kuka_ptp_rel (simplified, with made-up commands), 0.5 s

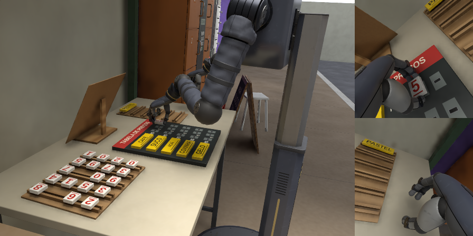R joints 26 74 -63 118 15 -38 84, 460 -298 979, 11 21 -97, 99 -9 9, 43, tips 15 18 125, 24 75 126, 6 76 125, -10 40 66, -22 39 59. L joints 11 12 -48 101 -15 -80 60, 454 52 896, 0 0 -100, -98 -17 0, 34, tips 16 -23 125, 24 -72 125, 6 -71 125, -10 -43 56, -22 -42 51. Torso joints 880. Base. Camera -164 1169 1344, 40 -86 -32, -89 -44 6

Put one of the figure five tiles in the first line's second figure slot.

R: PTP_REL {A1 0.02, A2 -0.01, A3 -0.01, A4 -0.05, A5 0.04, A6 0.04, A7 -0.03}
R: GRIP(42.7)
L: PTP_REL {A1 -0.36, A2 -0.14, A3 -0.11, A4 -2.05, A5 -0.53, A6 2.06, A7 0.70}
L: GRIP(18.6)
